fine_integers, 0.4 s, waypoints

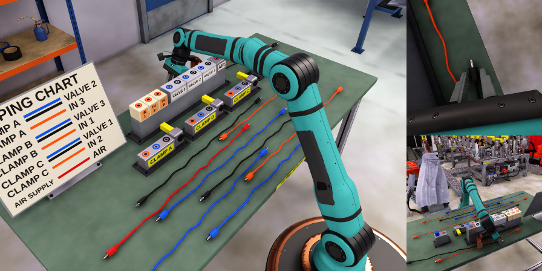R 949 32 16, 4 43 -90, 100 -8 0, 24. Base. Camera -70 816 908, 53 -51 -67, -70 -72 0
94941,3160,1642,-20583,-18953,-4741,2351,0,0,0

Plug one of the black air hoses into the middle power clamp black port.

94932,3158,1644,-20503,-19036,-4712,0,10,-10,0
